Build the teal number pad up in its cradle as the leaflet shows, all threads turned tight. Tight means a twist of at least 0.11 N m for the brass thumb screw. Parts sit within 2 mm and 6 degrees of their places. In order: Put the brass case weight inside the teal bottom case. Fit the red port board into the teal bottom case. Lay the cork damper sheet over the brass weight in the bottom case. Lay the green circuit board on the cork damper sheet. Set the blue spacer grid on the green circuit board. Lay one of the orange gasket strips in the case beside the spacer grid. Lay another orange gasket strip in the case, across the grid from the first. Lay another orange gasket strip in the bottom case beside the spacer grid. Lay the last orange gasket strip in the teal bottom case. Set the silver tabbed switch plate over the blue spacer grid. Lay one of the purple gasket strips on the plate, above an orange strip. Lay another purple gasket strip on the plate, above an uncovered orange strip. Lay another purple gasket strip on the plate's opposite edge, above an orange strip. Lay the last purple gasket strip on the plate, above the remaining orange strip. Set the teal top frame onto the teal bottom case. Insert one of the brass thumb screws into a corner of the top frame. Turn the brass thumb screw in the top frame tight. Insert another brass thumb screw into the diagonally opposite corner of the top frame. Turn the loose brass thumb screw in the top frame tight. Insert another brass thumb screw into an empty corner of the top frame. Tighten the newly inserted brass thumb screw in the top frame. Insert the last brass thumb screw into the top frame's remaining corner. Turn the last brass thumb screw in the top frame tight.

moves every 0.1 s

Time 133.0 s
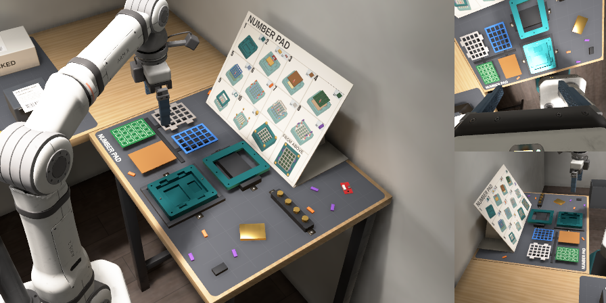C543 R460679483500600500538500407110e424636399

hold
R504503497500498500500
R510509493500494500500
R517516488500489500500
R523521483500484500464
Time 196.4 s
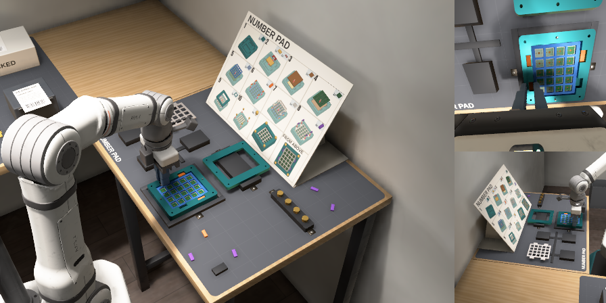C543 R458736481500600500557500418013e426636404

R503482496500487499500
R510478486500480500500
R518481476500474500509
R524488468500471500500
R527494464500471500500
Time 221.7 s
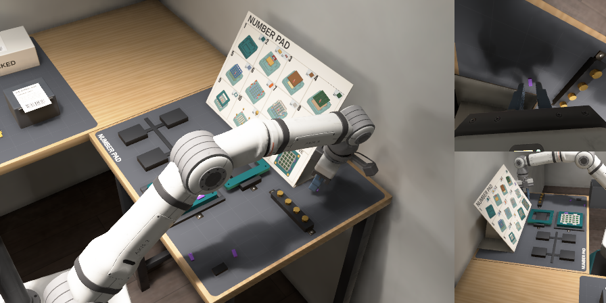C543 R555738480477596514450500414022e487668428

hold
hold
hold
R500504500
R500507500500500500478
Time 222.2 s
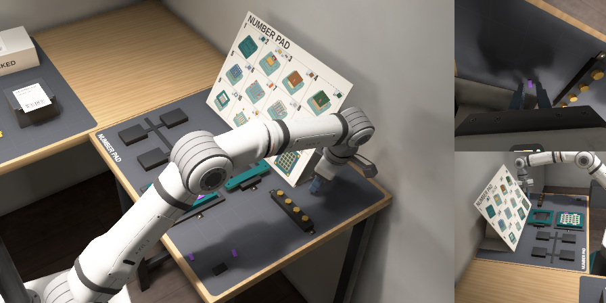C543 R554739479477596514450500414022e487668428

hold
hold
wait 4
R500500500
hold
hold
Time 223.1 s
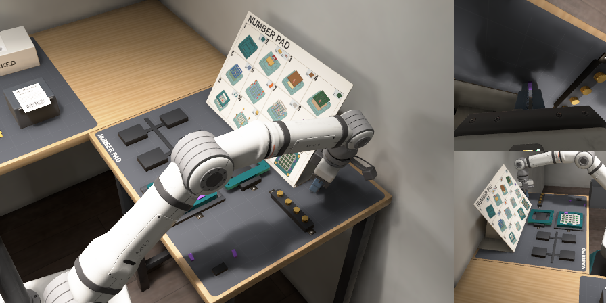C543 R555741479476596514449500414007e487668428

R501491499500496500500
R502481496499493499500
R507474487499489498500
R509473478499486498500
R491477473499484498500
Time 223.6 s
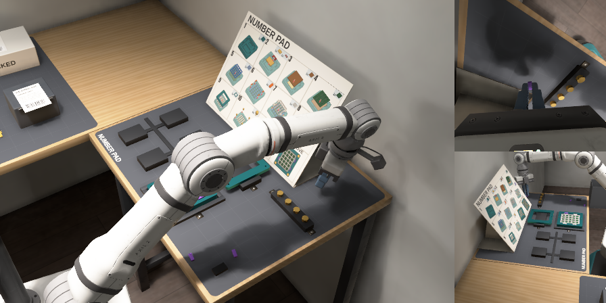C543 R557733476477597510460500408007e488668427

R467483474499484498500
R448489481499484497500
R442496489499485497500
R439500493499484498500
R438499493500484498500
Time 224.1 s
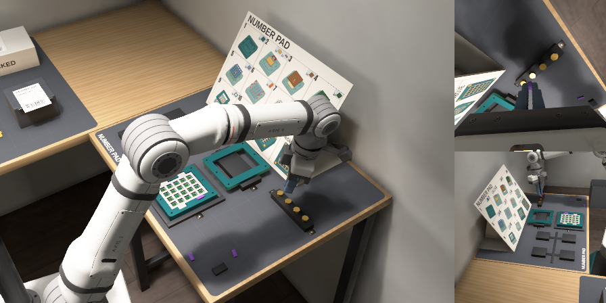C543 R532727466480598502491500400007e465649419

R439500494500484498500
R439499494500485498500
R440500495500485498500
R440500494501484498500
R439500494501484498500
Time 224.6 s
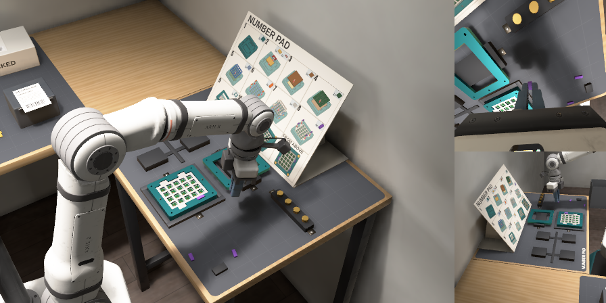C543 R500727463485599497520500402007e440639409

R440499494501485498500
R447501496501485498500
R456503497501484498500
R469507497501484499500
R480510498501485499500
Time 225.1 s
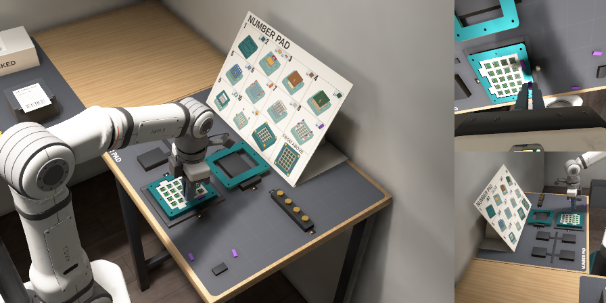C543 R475729461491600496547500412007e424636397

R491511499501490499500
R497509501501495499500
R500506500
hold
hold
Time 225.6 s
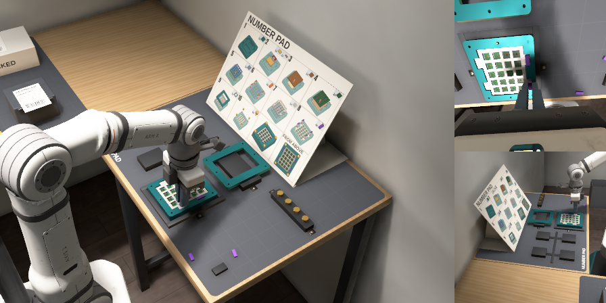C543 R472733461493600496556501417007e424636397

R500499500
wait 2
R499503501
R499505501
R500506501
R500505500
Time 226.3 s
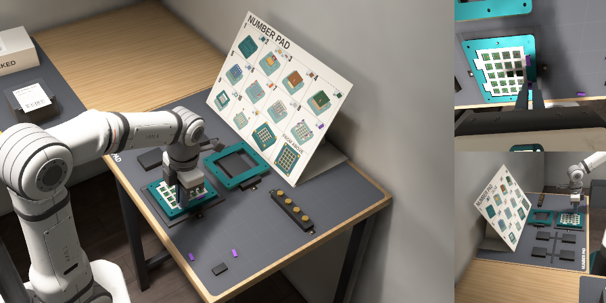C543 R472734461493600496556501417007e424636397

R499503499
R498501498499500501500
R499500499497500504500
R500501500494500508500
R500501499493500511500
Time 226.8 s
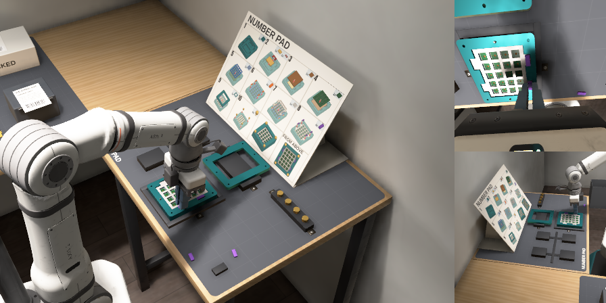C543 R472735461487599491556500417007e427636400

R500501499493500511500
hold
R499500500498500502500
hold
hold
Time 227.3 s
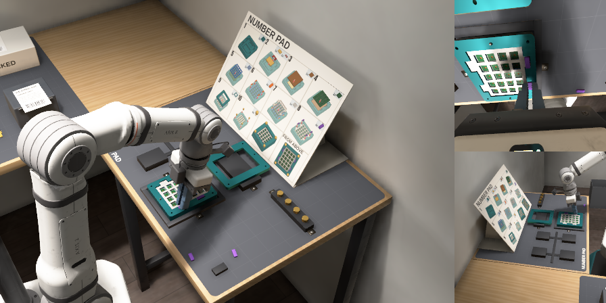C543 R472735460477596485556500417007e432637406

R499499499500500500510
R499499499500500500506
hold
hold
hold
hold
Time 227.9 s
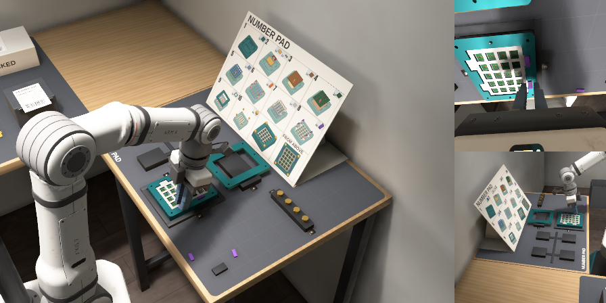C543 R471735460477596485556500417013e431637406

R502491499501494499500
R505483497502486498500
R513480488503478497500
R525483477504473496509
R536489466505470496500
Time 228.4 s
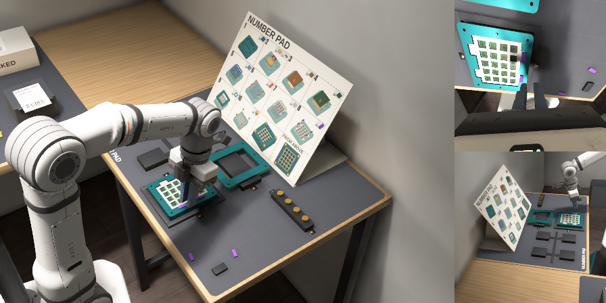C543 R477728455486598484577501436013e428636401

R542495459506469496500
R545500457506468497500
R544504457506468497500
R538512464506469498500
R530519473507469499500
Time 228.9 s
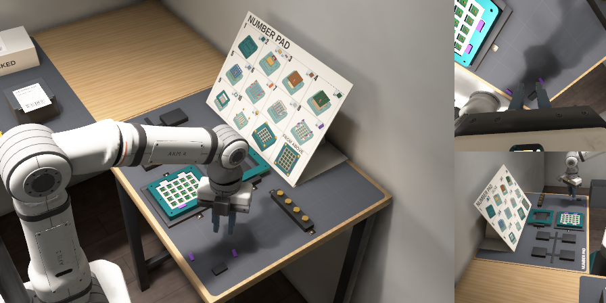C543 R499729434498600491599501488022e425636396

R518523485507469500500
R508523494506470500500
R501519499504479500500
R500512500502490500500
R500506500
